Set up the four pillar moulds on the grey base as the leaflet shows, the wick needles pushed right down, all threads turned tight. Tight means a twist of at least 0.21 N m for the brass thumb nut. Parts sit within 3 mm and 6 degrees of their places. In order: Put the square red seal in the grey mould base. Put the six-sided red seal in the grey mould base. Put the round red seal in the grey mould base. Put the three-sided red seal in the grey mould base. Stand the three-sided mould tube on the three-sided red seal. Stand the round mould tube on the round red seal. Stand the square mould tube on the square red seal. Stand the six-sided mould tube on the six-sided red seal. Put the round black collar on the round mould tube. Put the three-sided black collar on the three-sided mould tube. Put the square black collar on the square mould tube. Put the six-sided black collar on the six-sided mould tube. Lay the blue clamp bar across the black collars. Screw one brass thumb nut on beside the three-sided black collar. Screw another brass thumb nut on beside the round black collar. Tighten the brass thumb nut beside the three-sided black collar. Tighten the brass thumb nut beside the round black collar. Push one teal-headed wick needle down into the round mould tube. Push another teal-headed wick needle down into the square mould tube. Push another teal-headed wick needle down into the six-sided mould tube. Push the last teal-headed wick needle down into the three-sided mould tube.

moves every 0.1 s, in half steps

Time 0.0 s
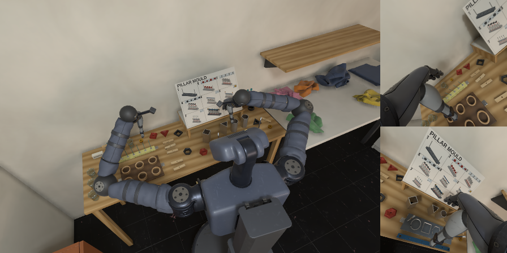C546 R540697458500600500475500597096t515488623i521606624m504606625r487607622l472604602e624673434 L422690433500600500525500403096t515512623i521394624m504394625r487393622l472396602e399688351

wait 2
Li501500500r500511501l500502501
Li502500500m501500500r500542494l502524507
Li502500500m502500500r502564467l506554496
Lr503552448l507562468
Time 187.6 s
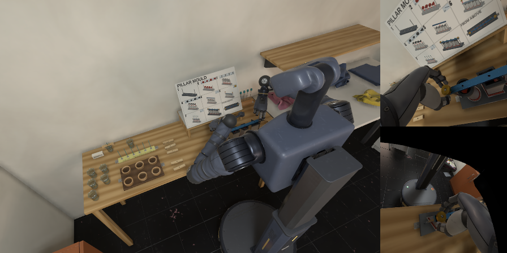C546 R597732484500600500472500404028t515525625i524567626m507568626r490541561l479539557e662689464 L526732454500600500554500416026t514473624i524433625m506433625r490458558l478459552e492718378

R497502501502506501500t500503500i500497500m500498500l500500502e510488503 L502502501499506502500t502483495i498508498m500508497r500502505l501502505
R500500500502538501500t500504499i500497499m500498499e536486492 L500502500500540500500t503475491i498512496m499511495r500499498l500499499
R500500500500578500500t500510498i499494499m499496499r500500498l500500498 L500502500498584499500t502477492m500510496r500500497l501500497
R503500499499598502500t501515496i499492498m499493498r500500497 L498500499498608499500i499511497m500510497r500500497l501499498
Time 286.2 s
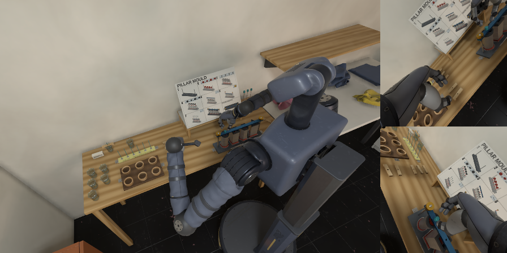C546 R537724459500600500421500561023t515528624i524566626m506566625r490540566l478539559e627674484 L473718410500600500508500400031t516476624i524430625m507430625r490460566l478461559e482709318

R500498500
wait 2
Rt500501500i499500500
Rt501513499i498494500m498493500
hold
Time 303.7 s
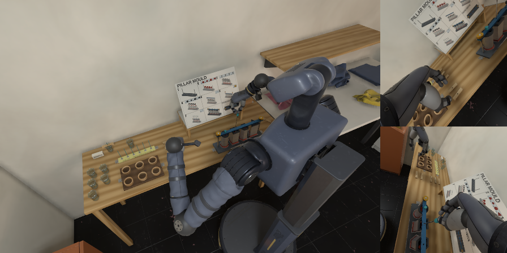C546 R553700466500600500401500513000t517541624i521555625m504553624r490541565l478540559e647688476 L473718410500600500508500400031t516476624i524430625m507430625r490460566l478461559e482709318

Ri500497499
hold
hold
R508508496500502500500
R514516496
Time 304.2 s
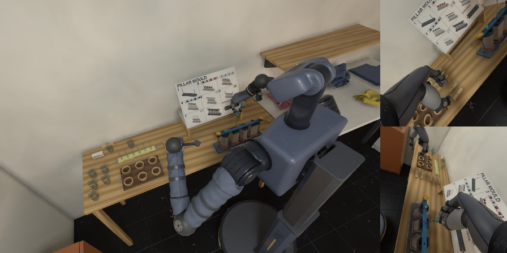C546 R554701465500600500401500514000t516540624i521553625m504552624r490541565l478540559e648688475 L473718410500600500508500400031t516476624i524430625m507430625r490460566l478461559e482709318

R511516496
R504514498
R500514500t500501499
Rt499500499i500498499m501500499
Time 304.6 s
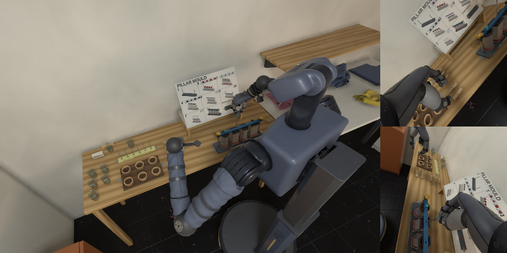C546 R555702465500600500401500514000t516541624i521553625m504552624r490541565l478540559e650688474 L474718410500600500508500400031t516476624i524430625m507430625r490460566l478461559e482709318

R496516502i500496499m501499499
R494518501i499495498m501499498
R494518501t498500500i499494498
R494522501t498502501m500497499
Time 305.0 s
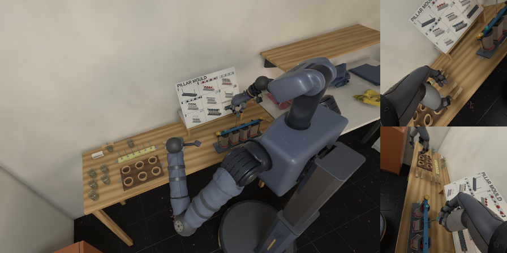C546 R554703465500600500401500514000t516540623i521551624m505553623r490541565l478540559e649689474 L474718410500600500508500400031t516476624i524430625m507430625r490460566l478461559e482709318

R496536502t498503501
R499552502t498502500i500501500m499498500
R502560501t499503499m499497500
R502562501m499496499
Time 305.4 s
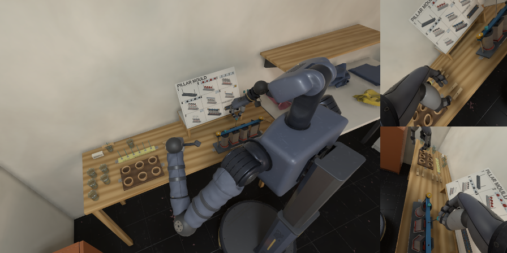C546 R553710465500600500401500514000t515542624i521553625m503554625r490541565l478540559e651691472 L474718410500600500508500400031t516476624i524430625m507430625r490460566l478461559e482709318

R500562503t498502499m500494498
R500564503t498500499m501494496
R502564501m502494496
R502560501
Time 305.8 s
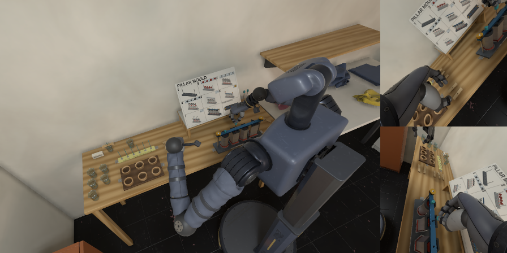C546 R553720465500600500401500514000t515541623i521553624m504550623r490541565l478540559e654695469 L474718410500600500508500400031t516476624i524430625m507430625r490460566l478461559e482709318

R503542503
R503522503t499500501i500499500m500504502
R500498503t499500502i500498500m499507503
R500482503t499502502i500497500m498510504
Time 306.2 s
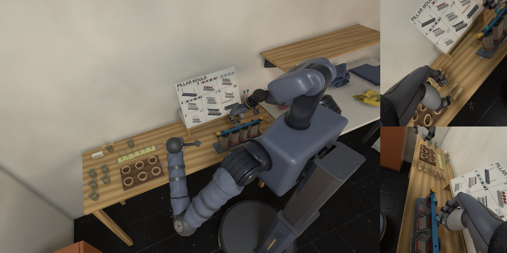C546 R554722465500600500401500514000t514541624i521552625m504554624r490541565l478540559e654696468 L473718410500600500508500400031t516476624i524430625m507430625r490460566l478461559e482709318

R499482502t499501502i500498500m499504502
R500490500t500501499m500498499
Ri500500499m501495498
Rt500499498
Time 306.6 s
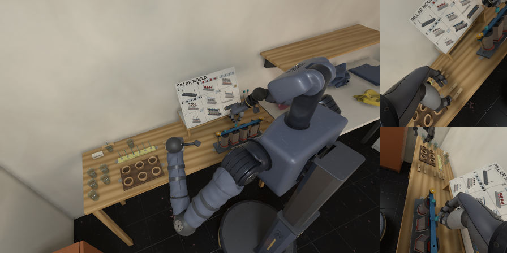C546 R554720465500600500401500514000t514541624i521552624m504554624r490541565l478540559e654695469 L473718410500600500508500400031t516476624i524430625m507430625r490460566l478461559e482709318

R500502500t500501499
R503510497
R505520494502500501500
R504520495
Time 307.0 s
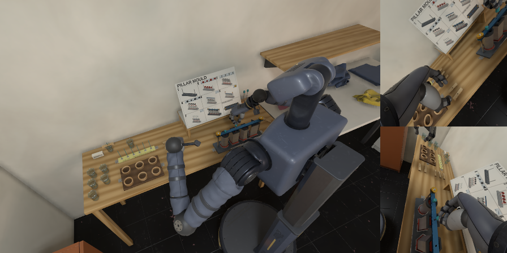C546 R554722464499600500401499514000t514541624i521552624m504552623r490541565l478540559e655695468 L473718410500600500508500400031t516476624i524430625m507430625r490460566l478461559e482709318

R501516498
Ri500500501
Ri500499500m500501501
R501516506t501502499i500499501m500502502
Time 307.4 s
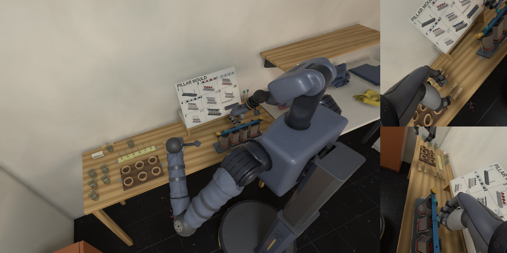C546 R554722464499600501401499514000t513540624i521550624m504551623r490541565l478540559e655696467 L473718410500600500508500400031t516476624i524430625m507430625r490460566l478461559e482709318

R498518509t501502499i500501501m500503502
R499524507i500503502m500504503
R502530504i500506502m500505503
R504536501i500507502m499505503
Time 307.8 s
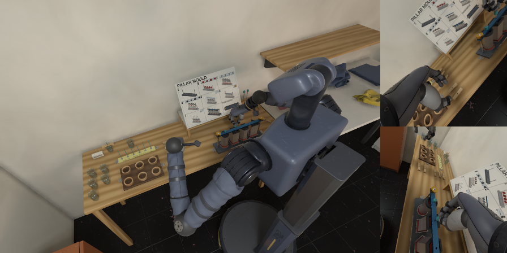C546 R553725465498600501401498514000t514540624i521551625m504553624r490541565l478540559e655696467 L473718410500600500508500400031t516476624i524430625m507430625r490460566l478461559e482709318

R504538501t500501500i500506501
R504540501i501506501m499504502
R504538501i501505500m499503501
R506532499t501501500i502504501m500503501
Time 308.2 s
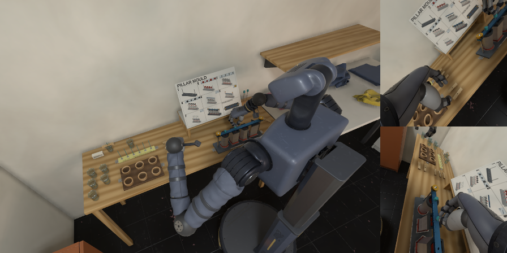C546 R553728465498600501401497514000t513541624i521553623m504553623r490541565l478540559e656697466 L474717410500600500508500400031t516476624i524430625m507430625r490460566l478461559e482709318

Rt502502500
Ri501499501m501501502
Rt503502499i500494499
R504530498t504502499i499494499m501499502
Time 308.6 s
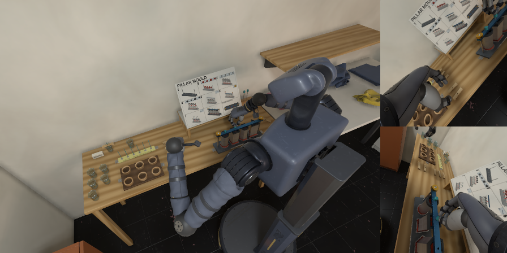C546 R553728466498600502401497514000t514541624i522551623m505552624r490541565l478540559e656697466 L474718410500600500508500400031t516476624i524430625m507430625r490460566l478461559e482709318

R507524498
R508508499t502500500i499503501m499501500
Rm498504500
Rm498505500
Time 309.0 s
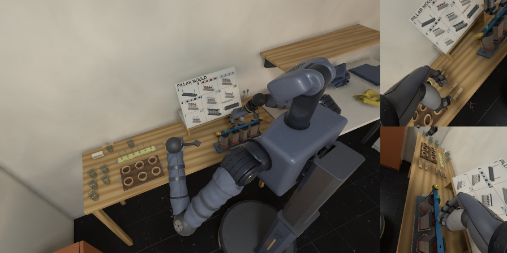C546 R554729465499600501401499514000t515540624i521552624m504553623r490541565l478540559e657697465 L473718410500600500508500400031t516476624i524430625m507430625r490460566l478461559e482709318

R500506503m499502500
R498506506i500501501m501499500
R495506506i501500501m502497500
R493506502m501497500
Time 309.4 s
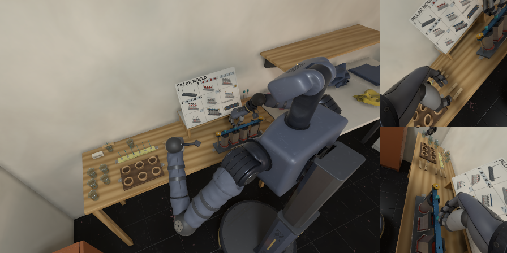C546 R553729466499600500401499514000t515539624i521550624m505552624r490541565l478540559e656697465 L473718410500600500508500400031t516476624i524430625m507430625r490460566l478461559e482709318

R497506497i501502501m500499500
R499508494i501504502
R504508493i500506502
R507508495i499508502
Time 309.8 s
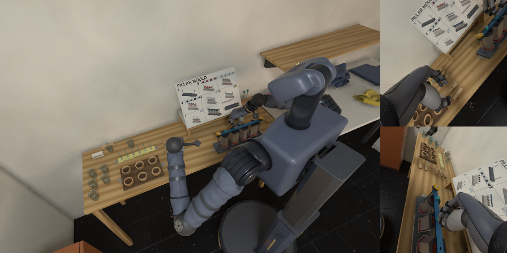C546 R553729465499600501401499514000t515539624i521551624m504552624r490541565l478540559e656698465 L474718410500600500508500400031t516476624i524430625m507430625r490460566l478461559e482709318

R504514501
R501518506i498507501
R501518506i499507502
Ri501506502
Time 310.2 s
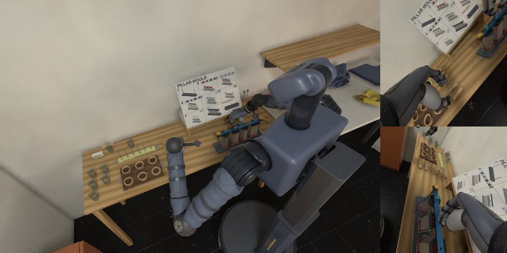C546 R553730465499600501401499514000t515540624i519553623m504551623r490541565l478540559e656698465 L473718410500600500508500400031t516476624i524430625m507430625r490460566l478461559e482709318

Ri502503502m500501501
Ri502500501m500502501
Ri502497500
R503520500i501497500m500503501
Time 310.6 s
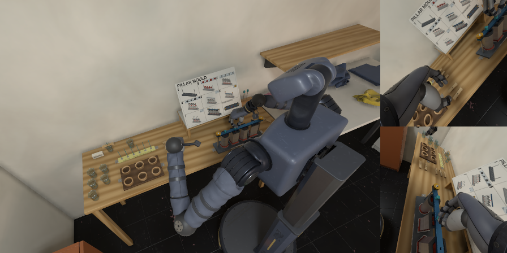C546 R553730465499600501401498514000t516539624i522550623m504552623r490541565l478540559e656698465 L473718410500600500508500400031t516476624i524430625m507430625r490460566l478461559e482709318

R503528500
R502530501i499502502m500504502
R504530501t501505499i499506502m499504502
Rt502509498i499510503m499504503
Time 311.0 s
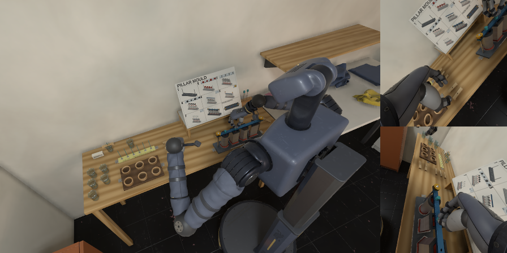C546 R553730465498600501401498514000t515538624i521548623m504552623r490541565l478540559e656698465 L474717410500600500508500400031t516476624i524430625m507430625r490460566l478461559e482709318

Rt503513497i499509502m499504503
Rt504515496i499511503m500503503
Rt504515496i500513504
Ri501510503m501501502
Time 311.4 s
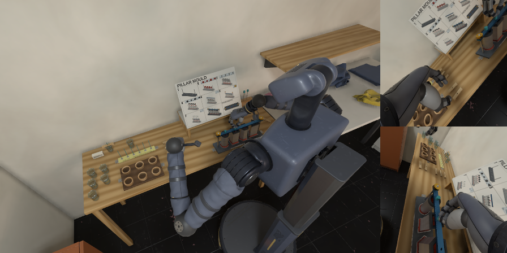C546 R553730465498600501401498514000t515543624i520556625m504553623r490541565l478540559e656698465 L474717410500600500508500400031t516476624i524430625m507430625r490460566l478461559e482709318

R503516505t502506498i501503501m500501501
R505490509497502495500t500498500i500492497m499500500
R517464527497510497500t499495500i499493497m499502500
R536442553500522500500t499489501i499501499m500506500
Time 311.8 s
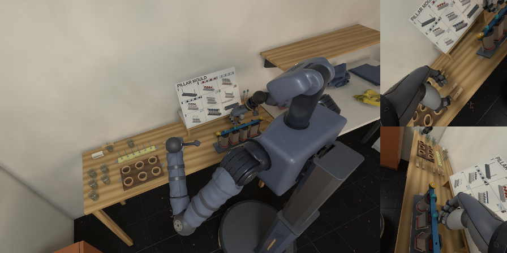C546 R556725469500600500402500519000t515541624i520554624m504554623r490541565l478540559e657696466 L473718410500600500508500400031t516476624i524430625m507430625r490460566l478461559e482709318

R555444574500532500500t499485500i501511500m501512501
R565458588500538500500i503510502m502511502r500499501l501499501
R565472598500540500500t500492500i503507501
R560482604500538500500i502503501
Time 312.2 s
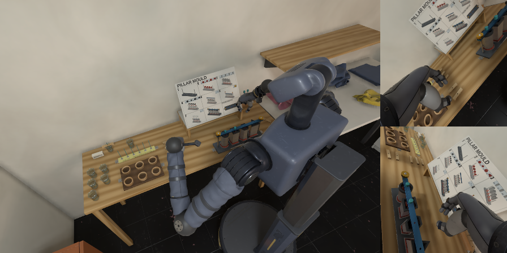C546 R570717489500600500411500546022t515528624i523565625m505565625r490540566l479539560e668686467 L474717410500600500508500400031t516476624i524430625m507430625r490460566l478461559e482709318

R554488607500536500500m501501500
R549494610500536500500i501501500
R543500614501534498500
R537506616501532498500
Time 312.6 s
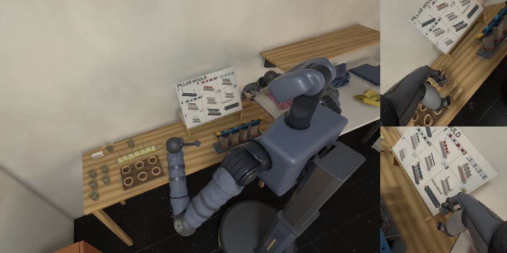C546 R580716513500600500426500567024t515527624i524566625m506566625r490540566l479539560e672681467 L473718410500600500508500400031t516476624i524430625m507430625r490460566l478461559e482709318

R531512616500530500500
R528514617501530498500
R525516617503528500500
R523518617503528500500
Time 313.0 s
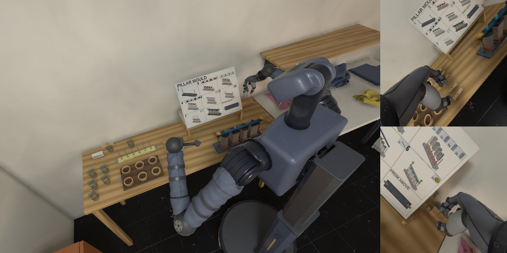C546 R586719539500600499443500582024t515527624i524566625m506566625r490540566l479539560e664684470 L473718410500600500508500400031t516476624i524430625m507430625r490460566l478461559e482709318

R522522614501526498500
R520526610501526498500
R515532588503520500500
R508544550503512500500
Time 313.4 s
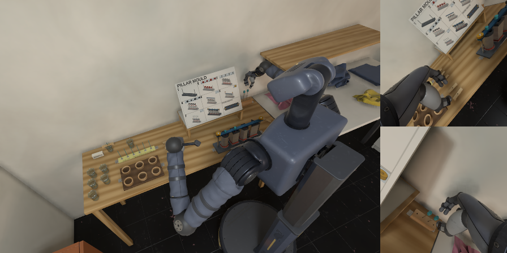C546 R590725560500600499457501590024t515527624i524566625m506566625r490540566l479539560e652685475 L473718410500600500508500400031t516476624i524430625m507430625r490460566l478461559e482709318

R502540520
R499522504
hold
R498504499
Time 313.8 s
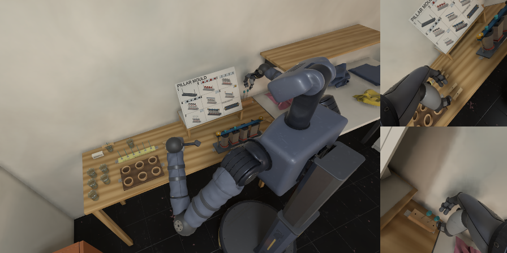C546 R591729561500600500458500591024t515527624i524566625m506566625r490540566l479539560e649687476 L473718410500600500508500400031t516476624i524430625m507430625r490460566l478461559e482709318

hold
hold
hold
R500512497
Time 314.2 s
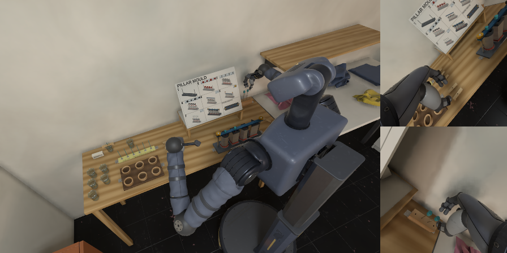C546 R591730561500600500458500591024t515527624i524566625m506566625r490540566l479539560e649687475 L473718410500600500508500400031t516476624i524430625m507430625r490460566l478461559e482709318

R500526497500502500500
R498530499
R500524500
R500514500
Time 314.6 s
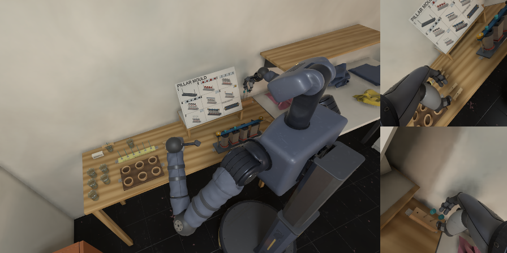C546 R590736561500600500459500591024t515527624i524566625m506566625r490540566l479539560e648689475 L473718410500600500508500400031t516476624i524430625m507430625r490460566l478461559e482709318

R500506500
hold
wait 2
R502502501t500504500i500496500m500496500
hold
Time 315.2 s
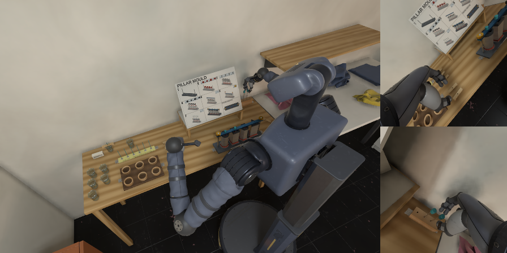C546 R591736561500600500459500591020t515529624i524564625m506564625r490540566l479539560e648689474 L473718410500600500508500400031t516476624i524430625m507430625r490460566l478461559e482709318

R502502501t500504500i500496500m500495500
Rt500504500i500496500m500495500
Ri500496500m500495500
Rt500503500i500496500m500495500
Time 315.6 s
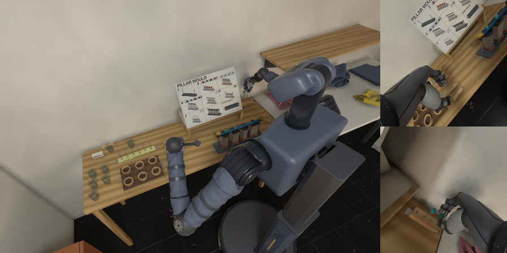C546 R591736561500600500459500591010t515533624i524559625m506558625r490540566l479539560e648689474 L473718410500600500508500400031t516476624i524430625m507430625r490460566l478461559e482709318

Rt500504500i500495500m500495500
Rt500502500i500495500m500495500
Rt500499500i500497500m500501500
Rt500505498i499499499m500498498r500500499l500500499
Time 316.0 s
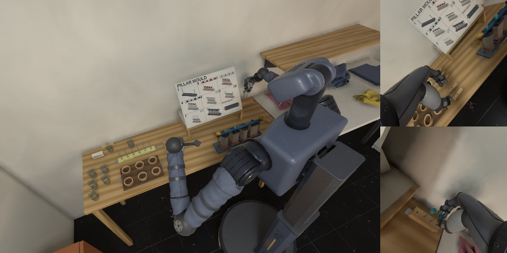C546 R591736561500600500459500591009t515533625i524556626m506556626r490540566l479539560e648689474 L473718410500600500508500400031t516476624i524430625m507430625r490460566l478461559e482709318

Rt501510497i499498499m500497498r500500497l500500497
R501496498t501507498i499500499m500497499l501500497
R501472498i500498499r500500497
R500442500t500505499r500500497l501501497
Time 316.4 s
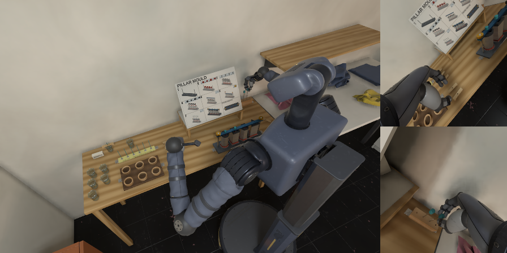C546 R591732561500600500459500591007t516535624i524557625m506556625r490540563l479539557e649689475 L473718410500600500508500400031t516476624i524430625m507430625r490460566l478461559e482709318

R500418497500498500500
R496408489500494500500i499497499r500501498
R490414458500484500500
R482428425500472500500r500501498l500501499
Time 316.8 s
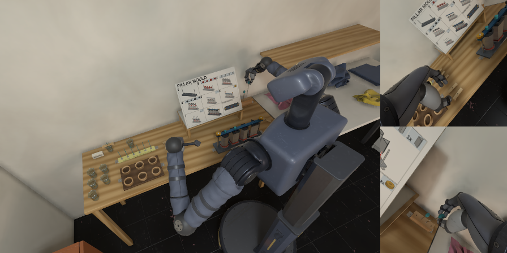C546 R589714555500600501451499587007t516535624i524557625m506556625r490541560l479540555e653683476 L473718410500600500508500400031t516476624i524430625m507430625r490460566l478461559e482709318

R478446401498462499500t500506498
R475454392497458500500t500507498i499496499m500496498r500501498l500501498e552480484
R474462387499456502500t500508498r500501498
R472466386499456502500
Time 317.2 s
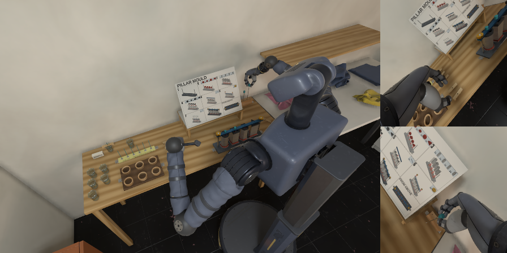C546 R584704532500600501427499568006t516535624i524557625m507556625r490542558l479541553e664679473 L473718410500600500508500400031t516476624i524430625m507430625r490460566l478461559e482709318

R472472383497456500500r499501498l500500499
R472474383498456499500
R472480383498454499500
R472486383497454500500
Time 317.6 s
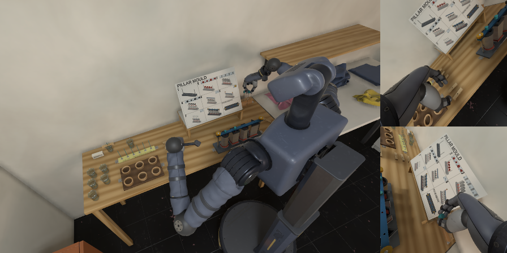C546 R578699507501600501409500541006t516535624i524557625m507556625r490542557l478541552e669677470 L473718410500600500508500400031t516476624i524430625m507430625r490460566l478461559e482709318

R470490382497454500500
R470494382499454502500
R472498383499454502500
R474502393497458500500
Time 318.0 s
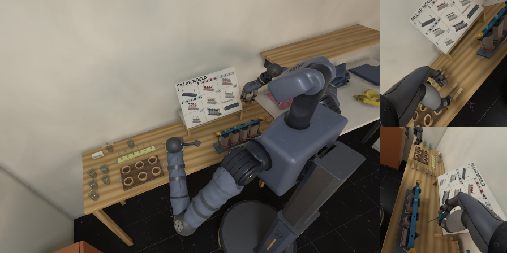C546 R572698482500600501400500508006t516535624i524557625m507556625r490542557l478541552e670678470 L473718410500600500508500400031t516476624i524430625m507430625r490460566l478461559e482709318

R481512422497470500500
R489520454497482500500
R494518479
R498508493500498500500
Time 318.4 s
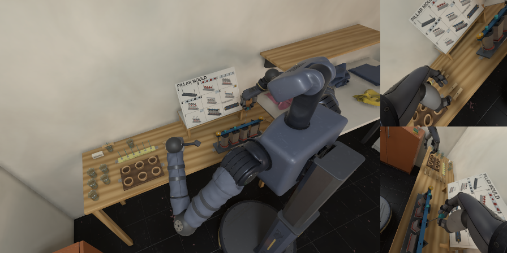C546 R570701473500600500400500497006t516535624i524557625m507556625r490542557l478541552e667681470 L473718410500600500508500400031t516476624i524430625m507430625r490460566l478461559e482709318

R498502499
hold
R500500500499500502500
hold
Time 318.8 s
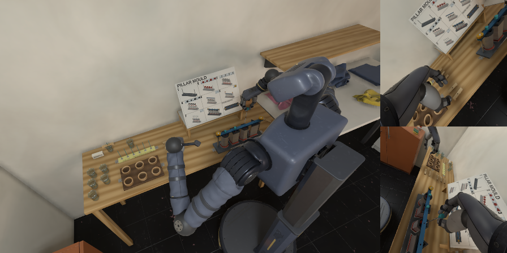C546 R570701473500600500400500496006t516535624i524557625m507556625r490542557l478541552e668681469 L473718410500600500508500400031t516476624i524430625m507430625r490460566l478461559e482709318

hold
R503502497
R502506494
R502506494
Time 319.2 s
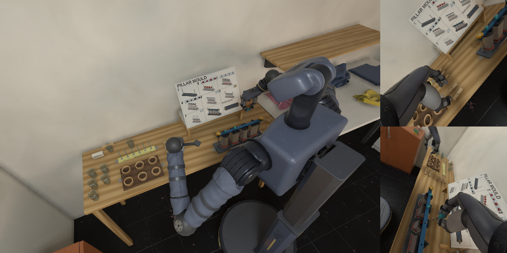C546 R570702472500600500400500496006t516535624i524557625m507556625r490542557l478541552e668681469 L473718410500600500508500400031t516476624i524430625m507430625r490460566l478461559e482709318

R502506494
R501506496
R501508498
hold
